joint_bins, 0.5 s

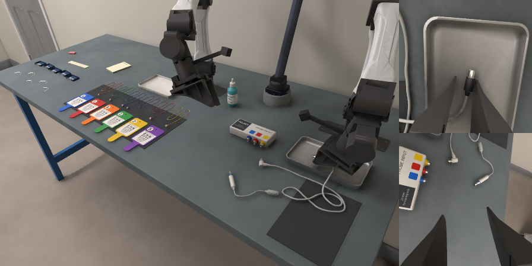R joints 28 2 108 40 66 96, 353 -21 961, 21 57 -79, 82 33 46, 60. L joints -13 -5 138 54 77 68, 246 264 818, -5 -25 -97, -99 14 2, 26. Camera 912 436 1387, -59 -55 -59, -64 76 -7

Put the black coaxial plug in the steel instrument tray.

128 128 128 128 128 128 204 128 116 114 146 128 128 181
